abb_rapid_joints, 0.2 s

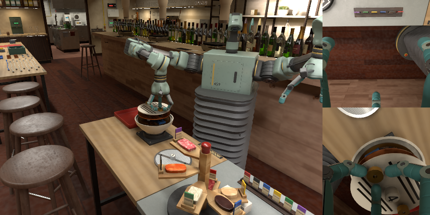R joints 118 52 -113 122 -106 97 -52, 407 -246 961, 0 0 -100, -2 -100 0, 33, tips 0 -25 132, 21 12 132, -21 12 132. L joints 126 44 -108 71 -119 135 -115, 527 364 1141, 0 0 -100, 0 -100 0, 142, tips 0 82 147, 71 -41 147, -71 -41 147. Torso joints 306. Base. Camera 1375 259 1411, -82 -43 -37, -46 89 0
T_ROB_R: MoveAbsJ [117.7,51.6,-112.7,122.3,-105.5,97.1,-52.3], vmax, fine, tool0;
T_ROB_R: g_MoveTo 33.2;
T_ROB_R: Set_thumb [0.0,-25.0,132.3];
T_ROB_R: Set_index [21.2,12.1,132.5];
T_ROB_R: Set_middle [-21.2,12.1,132.0];
T_ROB_L: MoveAbsJ [126.5,44.4,-107.7,70.7,-119.0,135.1,-114.9], vmax, fine, tool0;
T_ROB_L: g_MoveTo 142.1;
T_ROB_L: Set_thumb [0.0,82.0,146.6];
T_ROB_L: Set_index [71.1,-41.0,146.5];
T_ROB_L: Set_middle [-71.1,-41.0,146.5];
Set_torso [306.2];
Set_base [0.0,0.0,0.0];

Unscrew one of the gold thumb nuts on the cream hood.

T_ROB_R: MoveAbsJ [115.1,52.5,-109.1,122.7,-107.5,99.8,-14.3], vmax, fine, tool0;
T_ROB_R: g_MoveTo 33.4;
T_ROB_R: Set_index [21.3,12.0,132.1];
T_ROB_R: Set_middle [-21.1,12.2,131.8];
Set_base [-0.1,0.0,0.0];
